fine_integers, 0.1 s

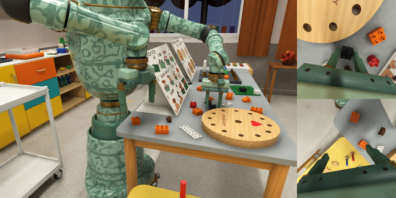R 446 -163 865, 0 0 -100, 0 100 0, 110. L 502 225 762, -1 1 -100, -87 -49 0, 40. Base. Camera 924 -548 1110, -70 63 -35, 67 74 -1
44599,-16341,86527,-5,-31412,44,11000,50155,22499,76210,-27123,15812,135,4031,0,0,0

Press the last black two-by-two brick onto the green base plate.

44608,-16341,86524,-4,-31412,44,11000,50183,22459,75957,-27124,15810,53,4031,9,8,-3
